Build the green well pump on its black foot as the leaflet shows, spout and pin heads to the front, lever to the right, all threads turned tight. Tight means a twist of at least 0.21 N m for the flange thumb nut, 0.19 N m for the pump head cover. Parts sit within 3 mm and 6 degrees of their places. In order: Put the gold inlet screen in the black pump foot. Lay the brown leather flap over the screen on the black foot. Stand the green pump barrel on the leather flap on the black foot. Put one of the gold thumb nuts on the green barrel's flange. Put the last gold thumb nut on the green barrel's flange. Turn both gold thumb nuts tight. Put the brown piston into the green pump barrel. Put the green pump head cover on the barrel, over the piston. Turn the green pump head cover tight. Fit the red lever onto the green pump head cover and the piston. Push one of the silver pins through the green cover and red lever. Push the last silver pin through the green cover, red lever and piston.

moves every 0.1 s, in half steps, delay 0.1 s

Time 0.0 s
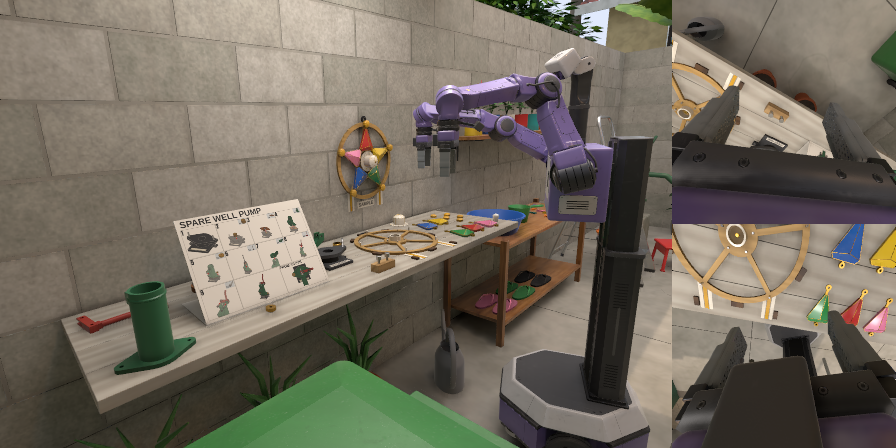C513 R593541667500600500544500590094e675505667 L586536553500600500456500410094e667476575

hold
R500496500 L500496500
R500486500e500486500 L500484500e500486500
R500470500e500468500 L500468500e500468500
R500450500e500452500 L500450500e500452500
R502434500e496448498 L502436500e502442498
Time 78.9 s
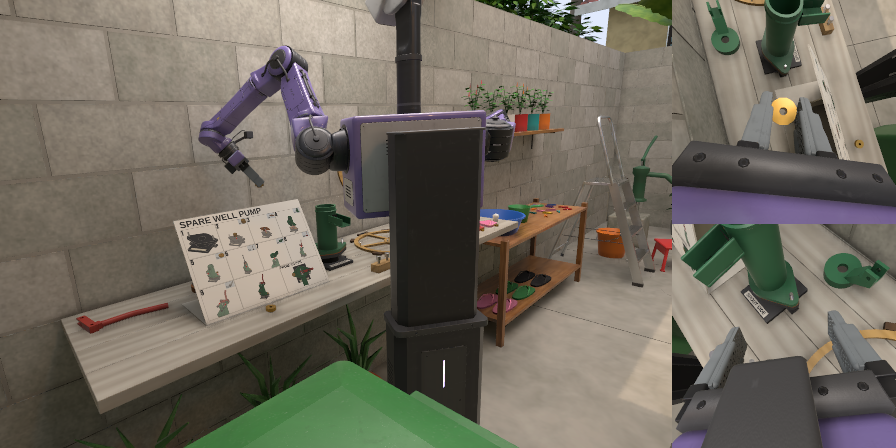C513 R527574613425564487483500598094e636501588 L440539581562577514523499403027e471452543

L651504592501552498500e569512530
L652510590501552498500e563518533
L652518587501554498500e559528538
L651526584501556498500e553536543
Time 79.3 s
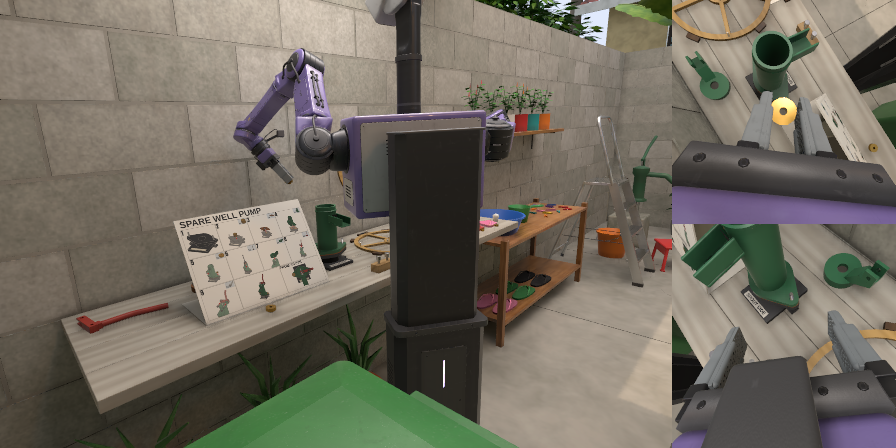C513 R527574613425564487483500598094e636501588 L463540595563578496495499400027e482455548

L651536582501560498500e534542545
L649546578501562498500e525552550
L642562570501566498500e509564556
L632576563501570498500e508582565
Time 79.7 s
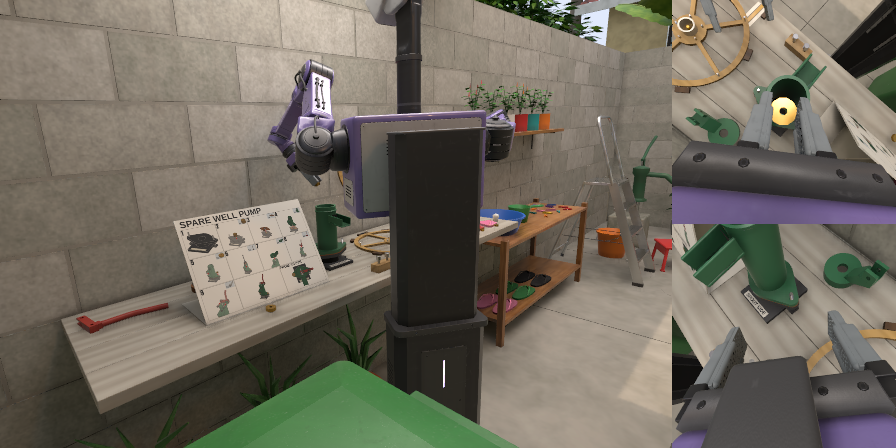C513 R527574613425564487483500598094e636501587 L486546607558578475462498408027e488463556

L617598553502574497500e501602570
L600614540502576497500e507620572
L569634520502570497500e503626564
L539646504502560497500
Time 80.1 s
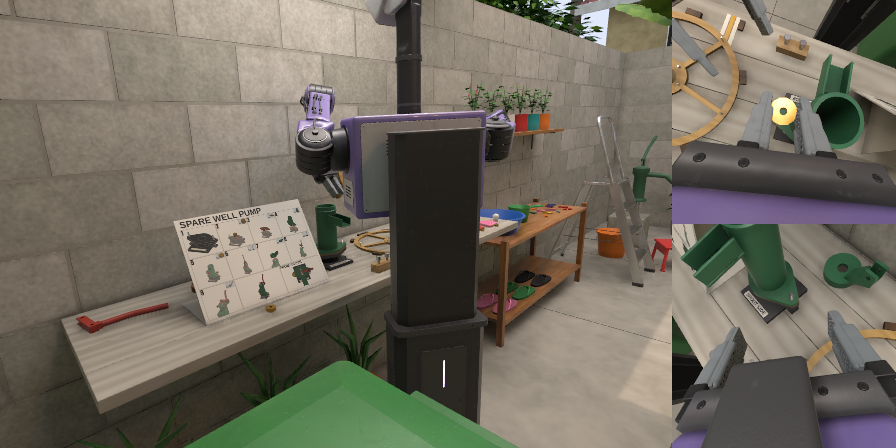C513 R527574613424564487483500598094e636501587 L503563614543577453428498431027e488480567

L511650488501544498500
L491644479501528498500
L482626477503516500500
L481602482
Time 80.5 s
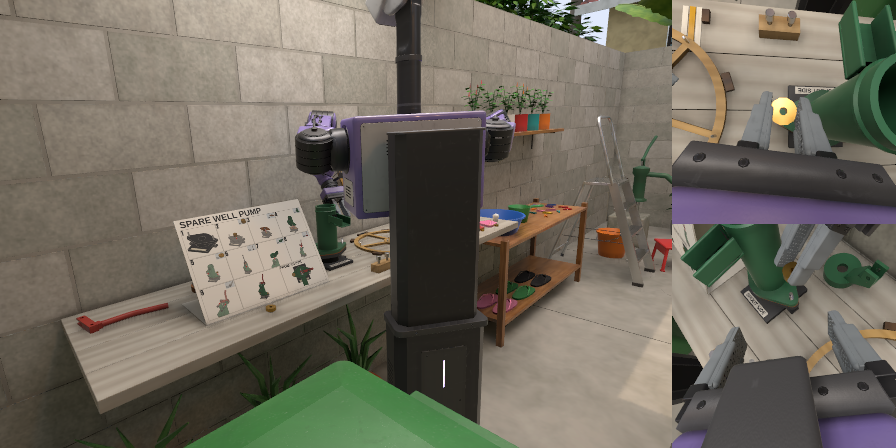C513 R527574613425564487483500598094e636501587 L503586611534577445416499446027e489496572

L488570489
L492544494
L497522498
hold
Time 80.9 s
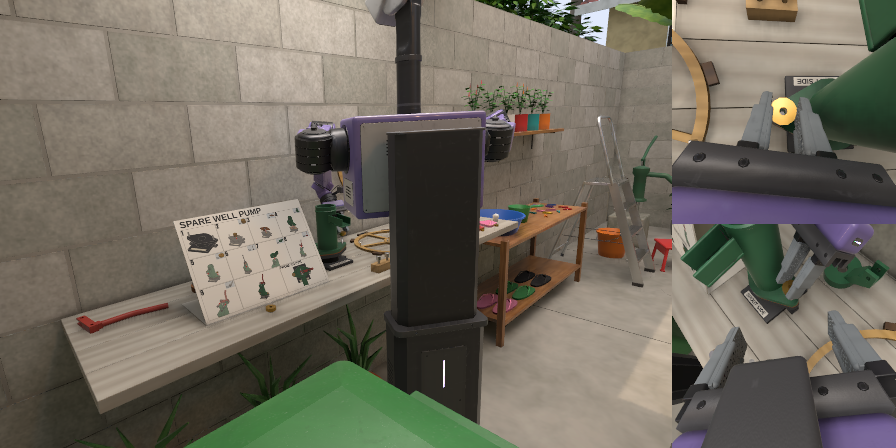C513 R527574613424564487483500598094e636501587 L502595610533577446415500448027e488502573

hold
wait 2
L500502500
L500504500
L500508497
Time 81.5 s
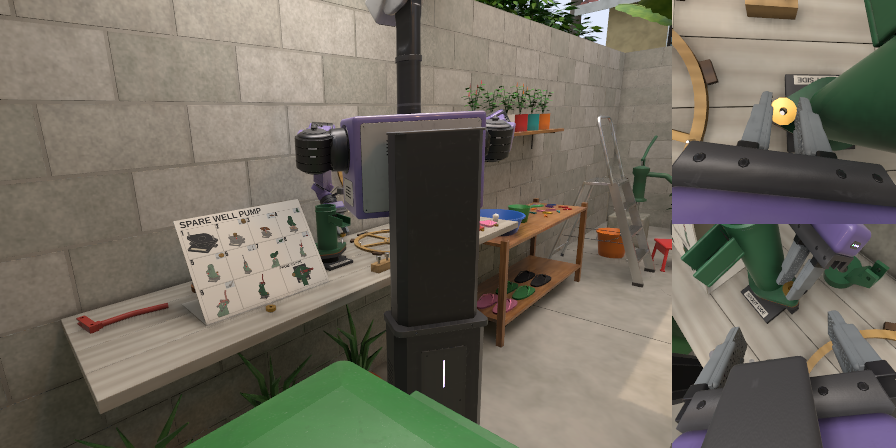C513 R527574613424564487483500598094e636501587 L502596610533577446415500447027e488503573

L500510497
L500512497
L500512500
L500512500
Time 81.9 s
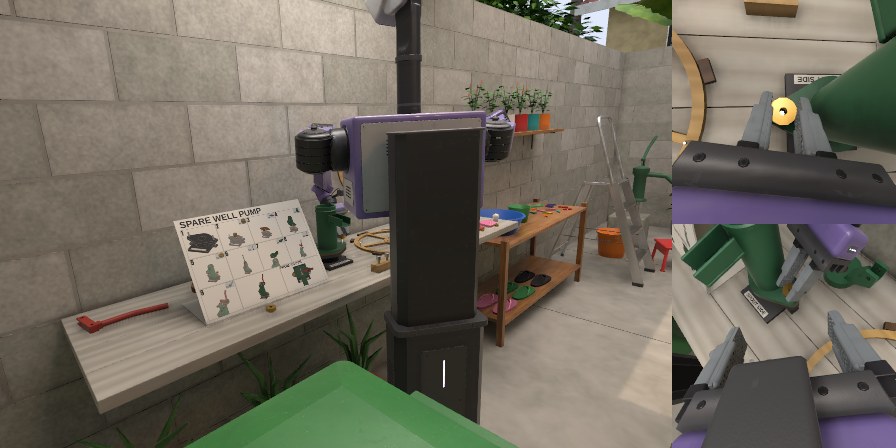C513 R527574613424564487483500598094e636501587 L501597610533577446415500448027e488504573

L500514500
L500514500
L500514500
L500512500
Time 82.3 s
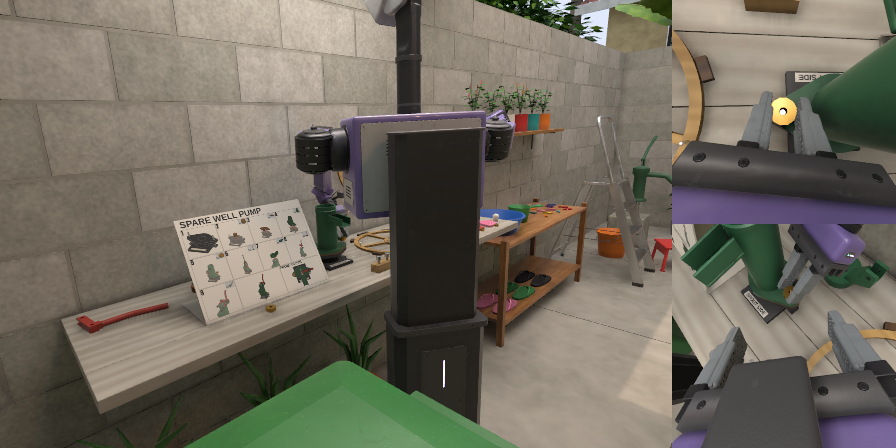C513 R527574613424564487483500598094e636501587 L501599610533577446415500448027e488506573

hold
L501506498
L501504498
hold
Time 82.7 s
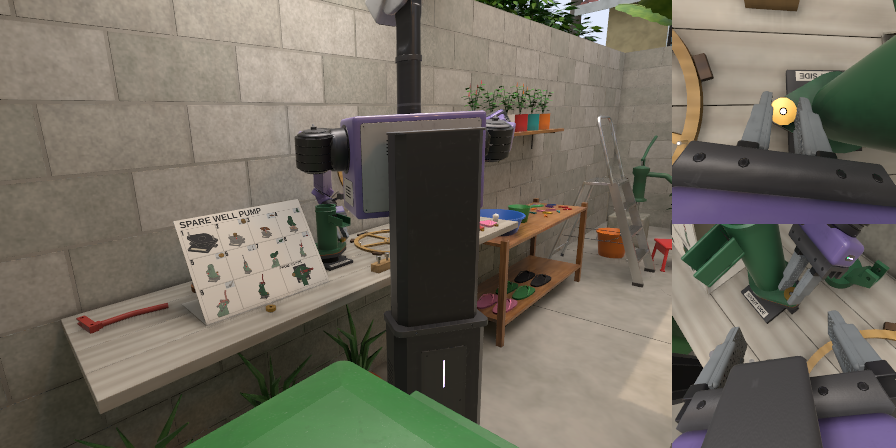C513 R527574612424564487483500598094e636501587 L501600610533577446415500447027e487507573

hold
L500500500
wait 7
L500502500500500500517
L501504498
hold
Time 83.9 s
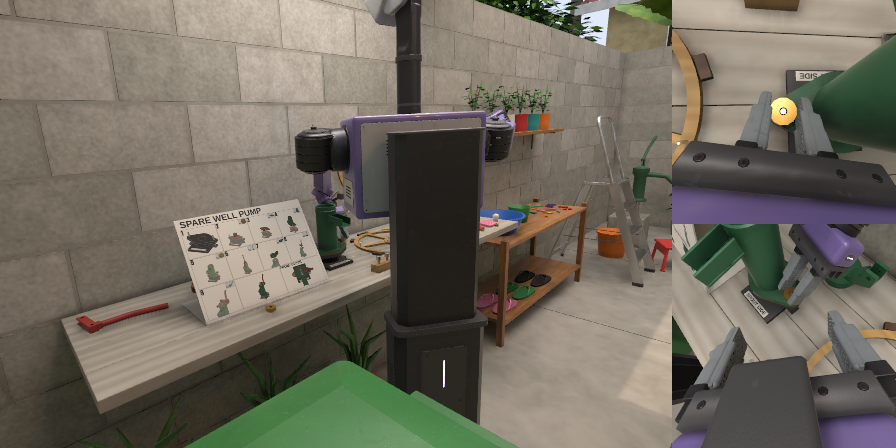C513 R527574613424564487483500598094e636501587 L501600610533577446415500447044e487507573

hold
hold
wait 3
L499490502
L496480505
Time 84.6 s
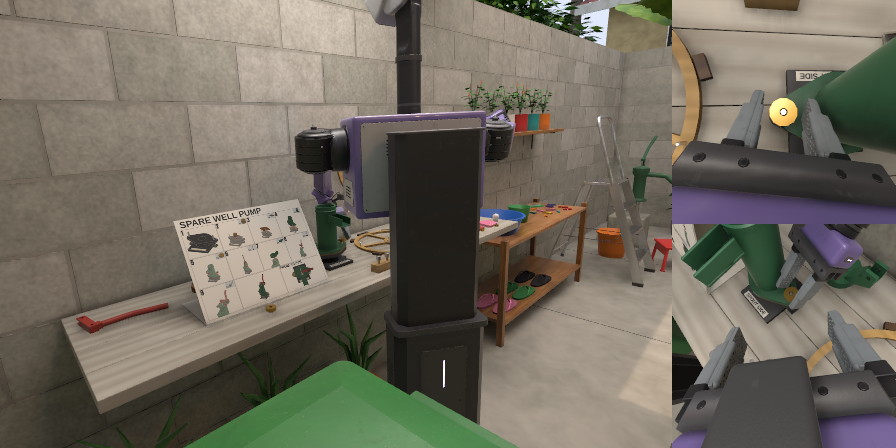C513 R527574613424564487483500598094e636501587 L501601610533577446415500447044e488507573

L494460508
L493442513
L496420519
L500400527
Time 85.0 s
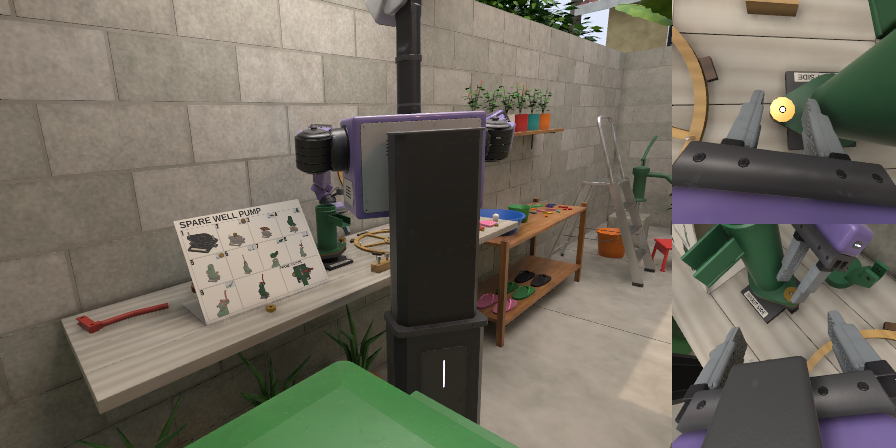C513 R527574613424564486483500598094e636501587 L501593612533578446415500447044e487502573

L507380532
L514366532497498500506
L510354520497496500500
L504350501497494500500e500410473
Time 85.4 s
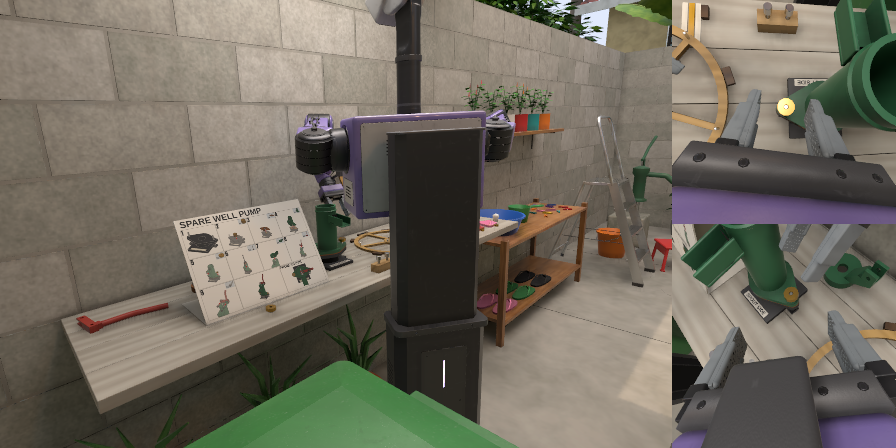C513 R527574613424564486483500598094e636501587 L502573617533577446415499447050e486493571

L484352471497486500500
L464364440496478502500
R494498498501494498500 L445384409496464499500
R485498497502486494460 L431406386494452498500
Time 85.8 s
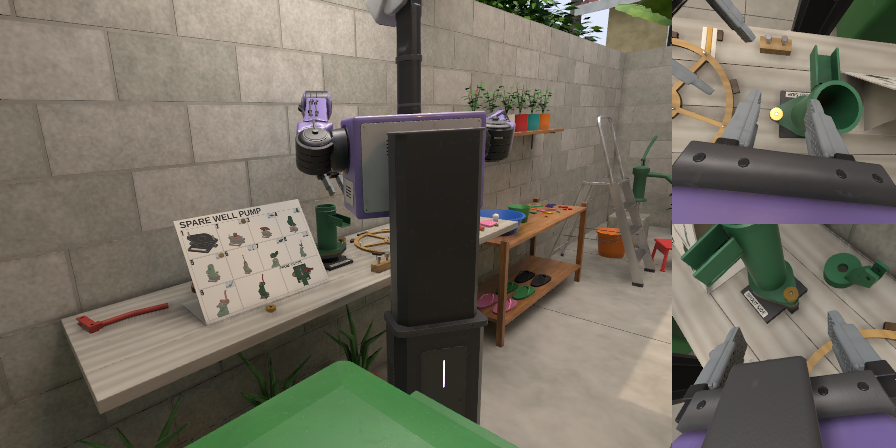C513 R527574613425564486482500598094e636501588 L498551610538577449421498438050e485472563

R470500493504474488460 L420430371495440496500e469368389
R457502491506462482460 L413450364495432496500e471386383
R445508490509450477489 L410468358495428496500e473404384
R438514490513440475500 L410482354495428494500e472422389
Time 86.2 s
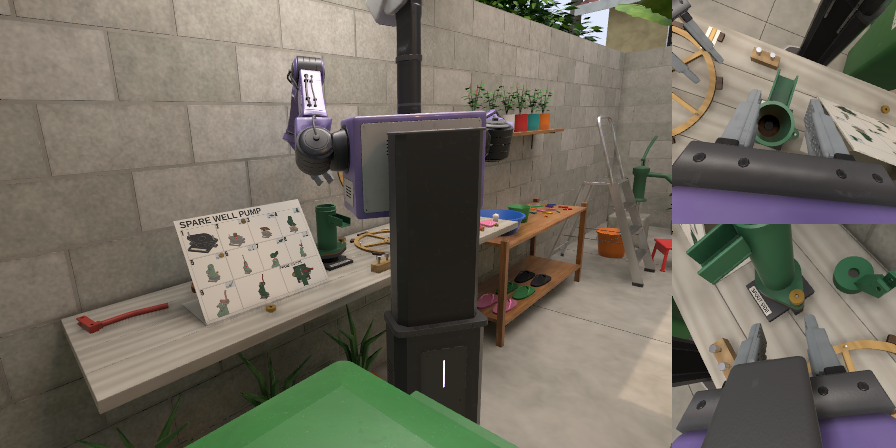C513 R521575612433570475465500594044e626501591 L486541590555576464447498415050e480453545

R434522489516434475500 L412496352496432495500e473440397
R431532490519432474500 L412510352496434495500e475454408
R430544491520432475500 L414522352496436495500e491472437
R433552494521434478500 L417534352496436495500e512492484
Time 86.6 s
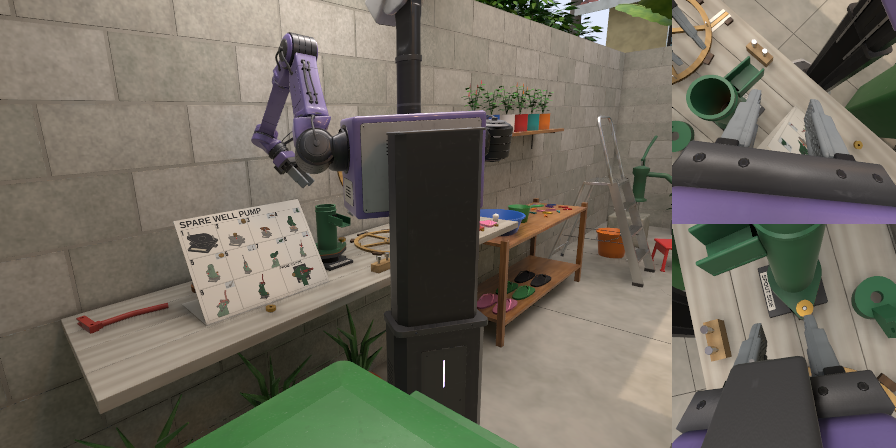C513 R511579610456581462434499575044e603503594 L472542567567573485481498402050e476444530

R439556496520438482500 L420544354499438494500e512510524
R448554497521446485500 L423554358500438497500e481520536
R461544499517460490500 L426566360501438498500e435526529
R473532500513472492500 L430578361501438498500e392534516
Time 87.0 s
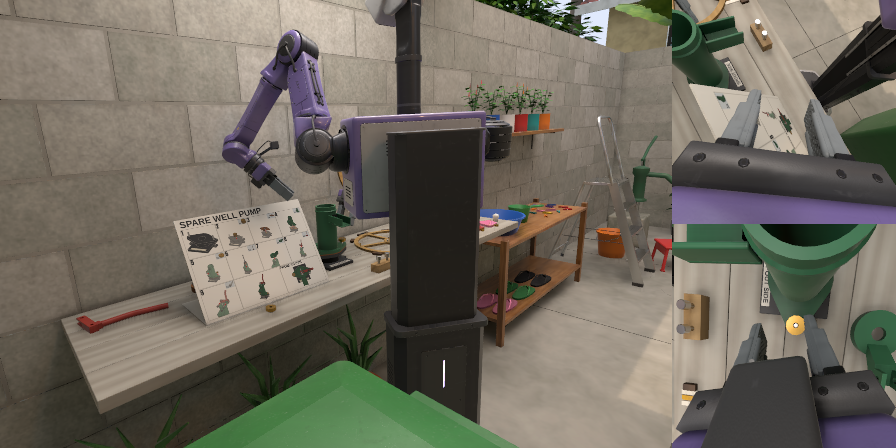C513 R502588609476588459414500550044e582511590 L460549545571570509515498401050e474446532

R484518498 L437592361501440498500e360548503
L444604366498440499500e339564487
L455618374498440499500e327582466
L465628381498440499500e324602442
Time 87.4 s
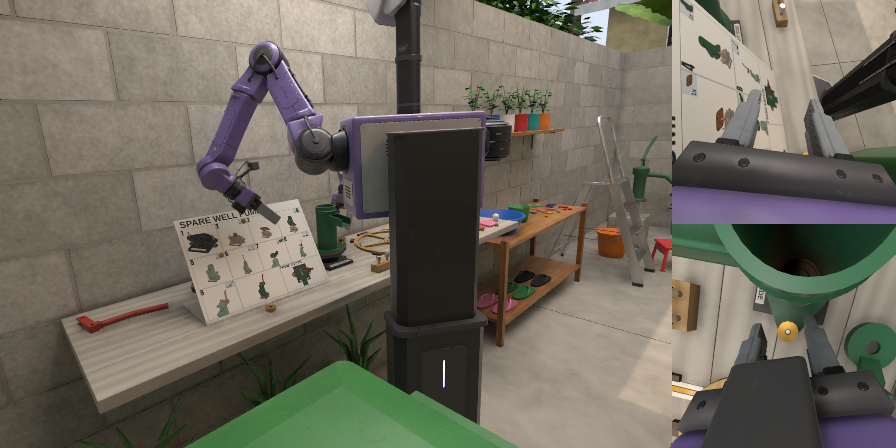C513 R500590609481590461410500545044e578513588 L450564525565568533547499412050e450454531

L476640389500442500500e331620420
L485648398500444500500
L496654410499448502500
R500500500 L504652426499454502500
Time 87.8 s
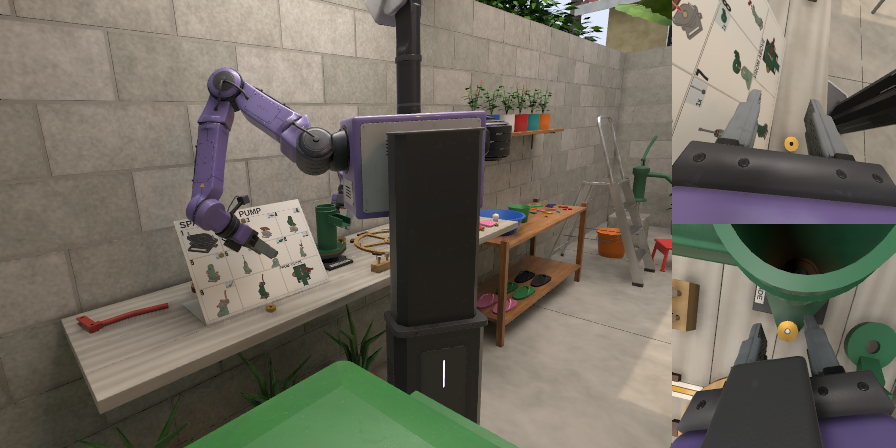C513 R500590609481590461411500545044e578513588 L447586510553566553572499430050e424474516

L508638444499464502500
L510618463499474502500
L506586477498484503500
L505558489
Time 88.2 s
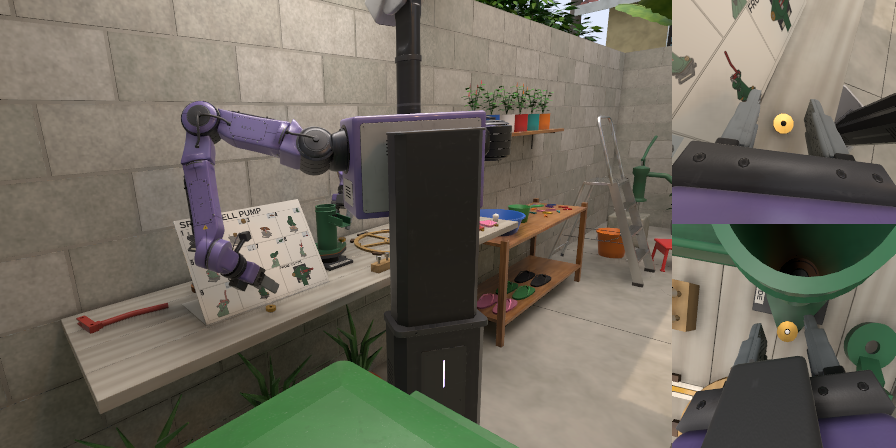C513 R500590609480590461411500545044e577513588 L448606503543566562582499443050e415493502

L502532494
hold
L501504498
L500500500500500500500
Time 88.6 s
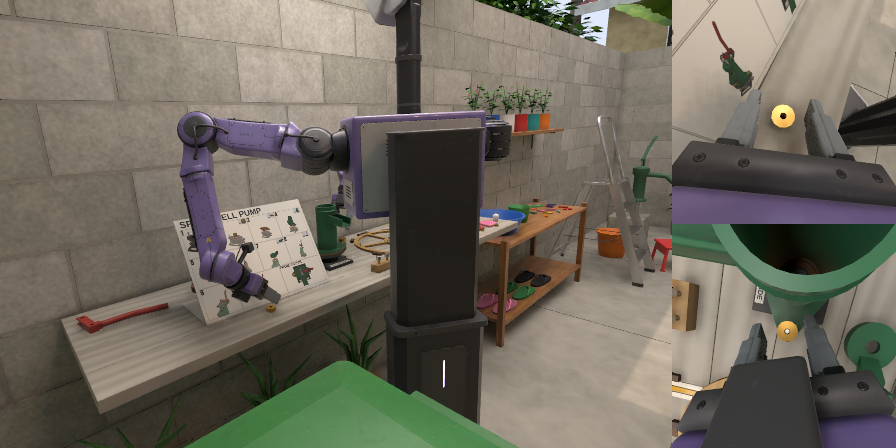C513 R500590609480590461411500545044e577513588 L448610502541567562583500445050e414496499

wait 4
R499502502
R499502504
hold
hold
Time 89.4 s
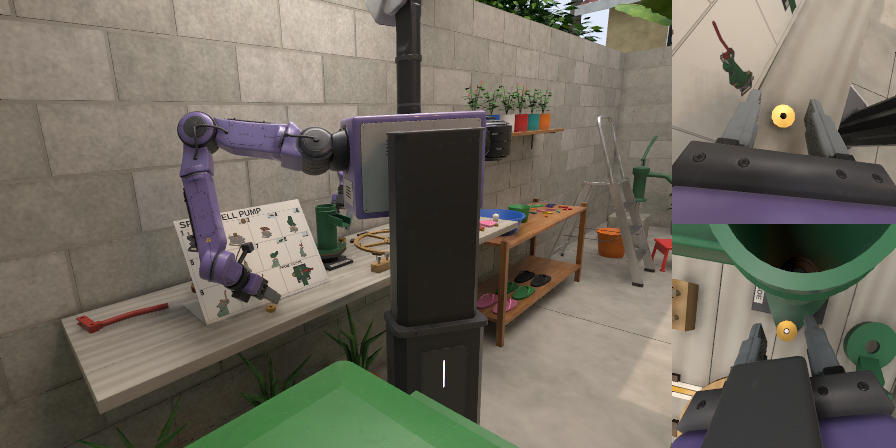C513 R500590610480590461411500545044e577513588 L448610502541567562583500445050e414496499

R500500500
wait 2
R500506500 L501502498500496500500
R500512500 L503504500500494500500
R501526498 L504512498500490500500
R501536498 L504518498500488500500
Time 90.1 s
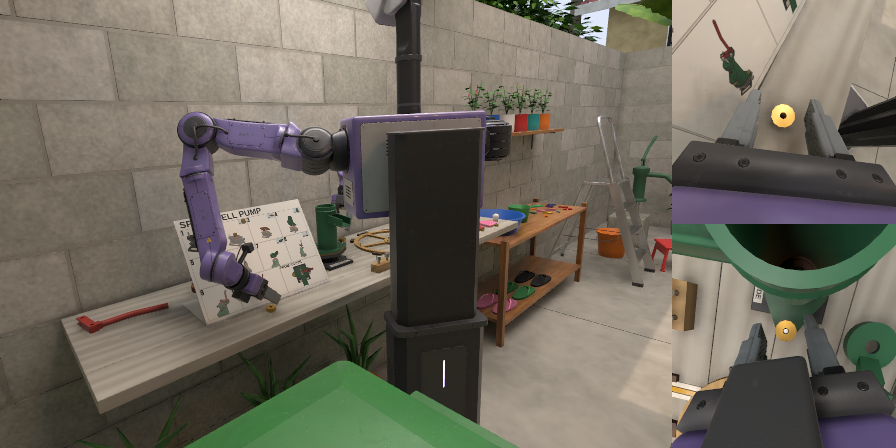C513 R499591610480590461411500545044e576515587 L448610502540567563584500446050e414497499

R502546497 L504526498499488502500
R501548498 L504530498499490502500
R501540498 L501530498
R501530498500498500500 L502524501500496500500
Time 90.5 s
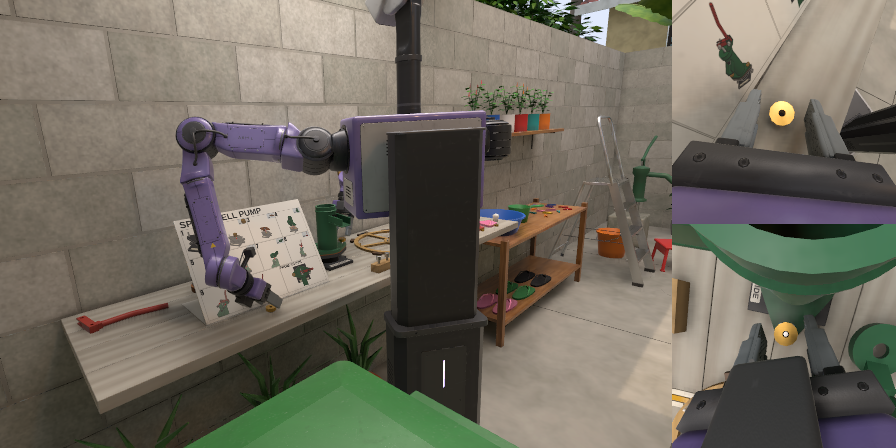C513 R500598609480590461411500545044e575519586 L449614502536567565587500451050e413501496

L500516500
R500508500
R500504500
hold
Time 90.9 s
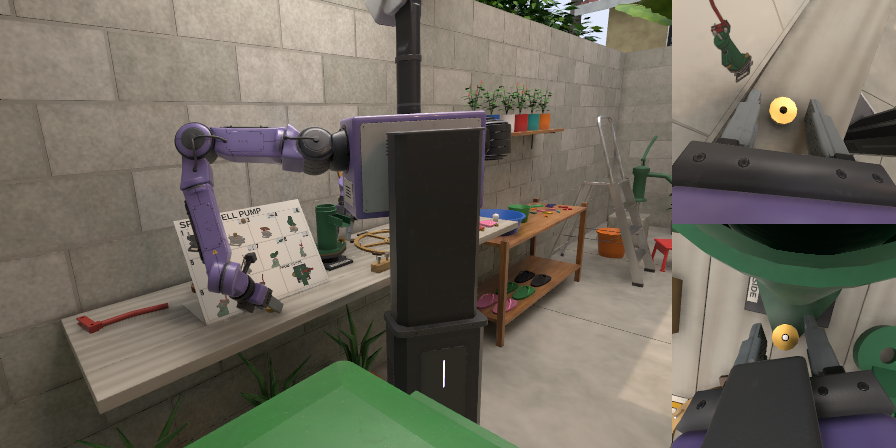C513 R500601609481590461410500544044e574521585 L449617502535567565588500452050e413503495

hold
R500500500500500500473 L500498500500500500462
hold
hold
